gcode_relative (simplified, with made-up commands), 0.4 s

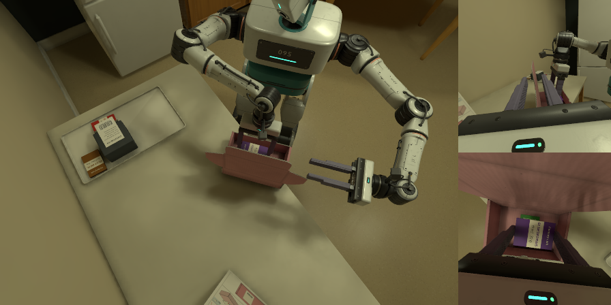R 491 -18 893, 25 -1 -97, -1 -100 1, 99. L 565 165 1053, 0 -100 0, -100 0 0, 37. Base. Camera 885 -13 1808, -37 -9 -92, -27 96 1

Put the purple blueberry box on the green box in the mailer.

T1 G91 G1 X3.0 Y13.8 Z-67.3 A-0.2 B-0.1 C-0.6 S94.6
